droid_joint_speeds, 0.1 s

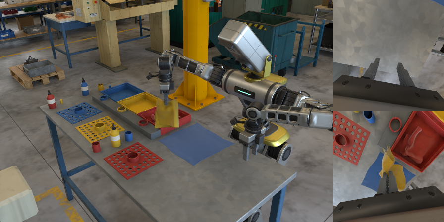R joints 125 70 -103 117 -70 102 -86, 352 -298 212, 0 1 -100, -72 -70 0, 4. L joints 119 58 -110 133 -75 84 -19, 313 199 133, 0 0 -100, -100 1 0, 50. Torso joints 375. Base. Camera 1218 782 904, -55 -69 -47, -77 64 -4

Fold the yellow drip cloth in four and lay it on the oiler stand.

[0.09, 0.62, 0.07, 0.09, -0.14, 0.38, 0.08, 0.95, 0.00, 0.00, 0.00, 0.00, 0.00, 0.00, -0.01, 0.55, 0.000, 0.000, 0.000, 0.00]
